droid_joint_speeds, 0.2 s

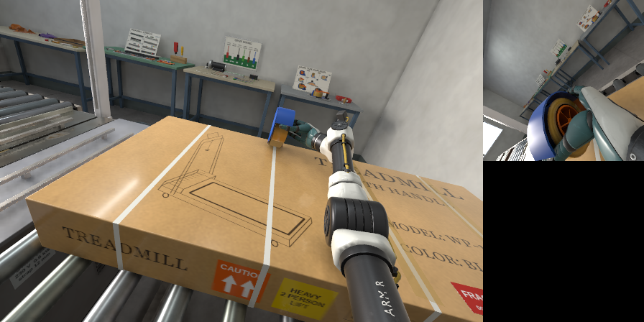R joints 90 58 30 80 -50 34, 657 -726 152, 87 49 -3, 49 -87 -8, 96, tips 19 -19 119, 24 114 118, 6 117 119, -11 122 113, -28 112 97. Torso joints 130. Base. Head -42 16. Camera 207 -68 383, 61 -64 -47, -64 -74 19

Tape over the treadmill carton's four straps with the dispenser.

[0.00, 0.00, 0.00, 0.00, 0.00, 0.00, 0.00, 0.006, 0.000, -0.005, 0.000, 0.000, 0.000, 0.000, 0.000, 0.000, 0.000, 0.000, 0.000, 0.000, 0.000, 0.000, 0.000, 0.000, 0.000, 0.00, 0.00, 0.00]
